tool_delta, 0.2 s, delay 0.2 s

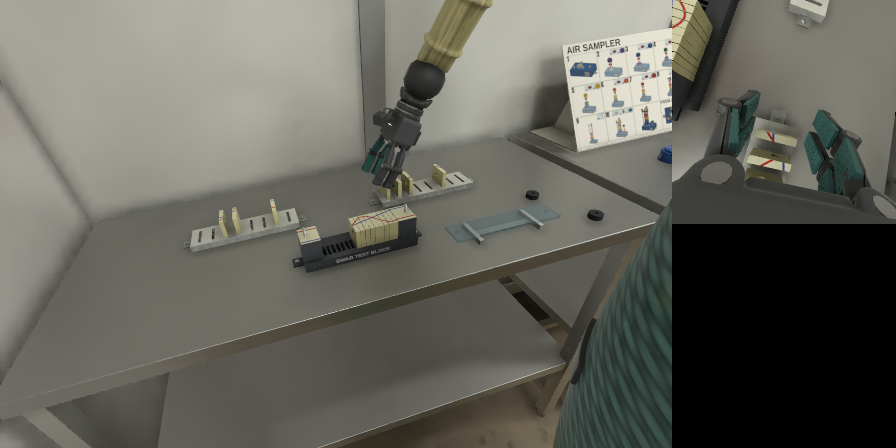R 67 378 745, -47 88 -13, -26 0 97, 66. Base. Camera 457, -5 57 82, 100 10 0

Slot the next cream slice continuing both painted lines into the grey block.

R498499506499500500500 B500500500
